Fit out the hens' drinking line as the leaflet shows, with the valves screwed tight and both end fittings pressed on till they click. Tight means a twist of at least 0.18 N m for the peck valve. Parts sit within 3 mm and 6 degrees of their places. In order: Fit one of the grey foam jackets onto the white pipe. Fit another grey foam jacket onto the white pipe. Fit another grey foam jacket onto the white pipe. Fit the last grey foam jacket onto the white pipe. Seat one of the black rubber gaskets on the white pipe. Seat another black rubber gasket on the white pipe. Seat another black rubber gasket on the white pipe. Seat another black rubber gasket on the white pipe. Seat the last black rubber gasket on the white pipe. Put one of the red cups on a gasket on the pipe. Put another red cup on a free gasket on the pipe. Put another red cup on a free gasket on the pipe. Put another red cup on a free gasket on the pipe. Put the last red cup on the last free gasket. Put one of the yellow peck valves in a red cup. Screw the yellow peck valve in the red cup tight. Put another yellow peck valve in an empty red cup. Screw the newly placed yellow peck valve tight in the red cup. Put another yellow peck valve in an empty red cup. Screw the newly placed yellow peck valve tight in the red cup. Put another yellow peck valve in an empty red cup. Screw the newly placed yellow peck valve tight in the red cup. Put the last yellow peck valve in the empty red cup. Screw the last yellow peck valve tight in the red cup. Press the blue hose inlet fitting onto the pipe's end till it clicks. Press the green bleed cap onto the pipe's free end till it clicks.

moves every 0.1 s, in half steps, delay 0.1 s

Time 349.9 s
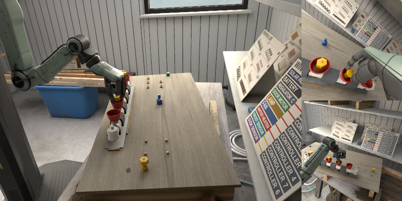C526 R461602477500600499597500474000t503543649i536567649m508554584r486550574e356583501

Rt509504499i496496498
Rt510504499i495496498
Rt511504498i494496497
Rt512505498i493496497
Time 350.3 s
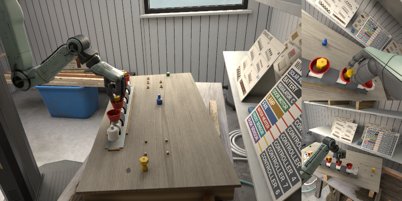C526 R461602477500600500597500474002t506540649i533569650m508554584r486550574e356583501

Rt513506498i493495497
Rt512508498i493494498
Rt511509498
Rt506501500i497500500
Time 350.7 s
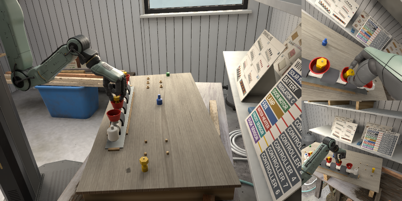C526 R461602477500600500597500474010t514535649i523574650m508554584r486550574e356583501

Rt504499500i499502500
Rt503497499i500504499
Rt499498499i501503499
Rt491500500i507501500
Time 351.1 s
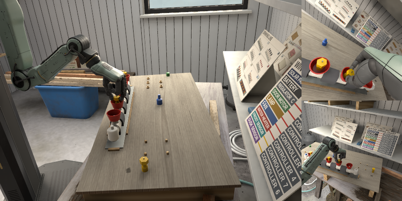C526 R461602477500600499597500474014t520533649i521577650m508554584r486550574e356583501

Rt485504500i514496500
Rt484508500i515492500
Rt490509500i509491500
Rt498509500i501492500
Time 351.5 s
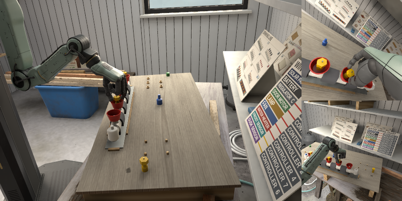C526 R461602477500600499597500474010t505536649i535575650m508554584r486550574e356583501

Rt506510499i496491498
Rt508509499i494491498
Rt509505500i496495499
Ri496495498
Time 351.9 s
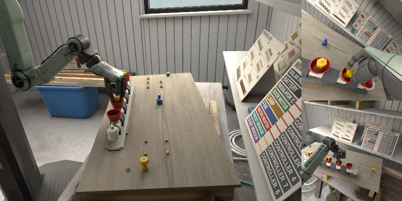C526 R461602477500600500597500474000t504543648i535567650m508554584r486550574e356583501

Rt510504499i496496497
Rt510504498i494496497
Rt512504498i493496497
Rt513505498i493495497
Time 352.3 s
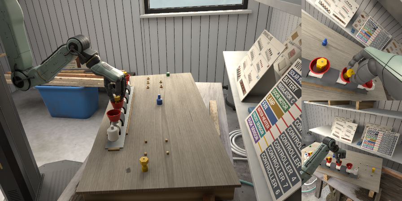C526 R461602477500600500597500474003t507540649i532570650m508554584r486550574e356583501

Rt513507498i494494498
Rt511509498i495493498
Rt509510498
Rt505500500i498501500
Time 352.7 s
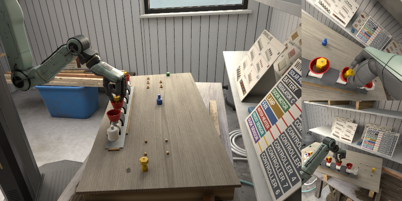C526 R461602477500600500597500474011t516535649i523575650m508554584r486550574e356583501

Rt504497500i499504500
Rt502497500
Rt495499499i505502499
Rt487502500i511498500
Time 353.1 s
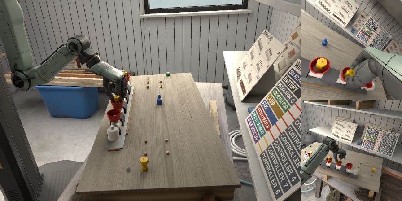C526 R461602477500600499597500474015t520532649i521578650m508554584r486550574e356583501

Rt483507500i515494500
Rt486509500i512492500
Rt495509499i505492499
Rt504509499i498491498
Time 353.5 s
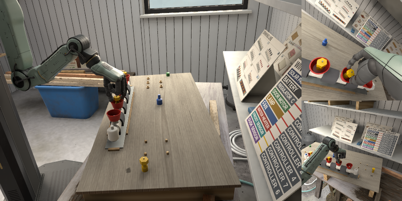C526 R461602477500600499597500474007t502537649i537573650m508554584r486550574e356583501

Rt508509499i494491498
Rt509505500
Ri496495499
Rt509504500i496496498
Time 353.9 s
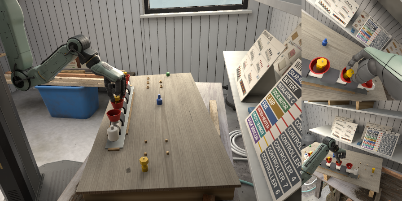C526 R461602477500600500597500474000t504543648i535567649m508554584r486550574e356583501

Rt510504499i495496498
Rt512504499i494496498
Rt512505498i493496497
Rt513506498i493495497
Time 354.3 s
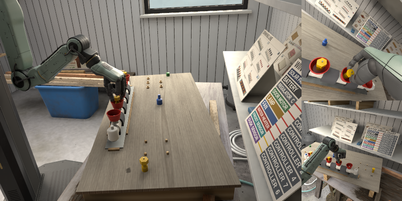C526 R461602477500600500597500474004t507539649i531571650m508554584r486550574e356583501

Rt513508498i494494498
Rt512509498
Rt508500500i497501500
Rt507497500i498504500
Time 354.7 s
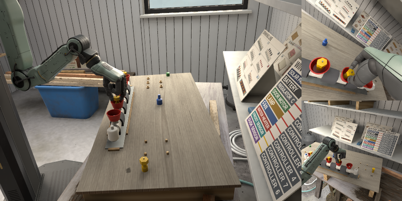C526 R461602477500600500597500475009t513536649i522574650m508554584r486550574e356583501

Rt506496500i499505500
Rt499497500i502503500
Rt491501500i509500500
Rt484505500i514495500
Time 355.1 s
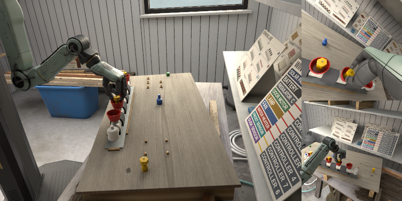C526 R461602477500600499597500474016t520532649i521579650m508554584r486550574e356583501

Rt484509500i514492500
Rt492509499i508492499
Rt501509499i500492498
Rt507509499i495491498
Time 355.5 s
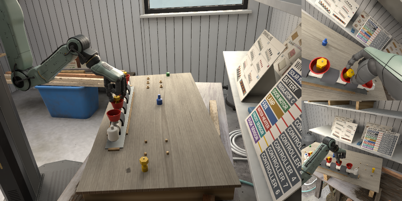C526 R461602477500600499597500474004t501539649i538571650m508554584r486550574e356583501

Rt508509499i494491498
R500500500t509506500i496494498
Ri495495498
Rt511505500i495495498
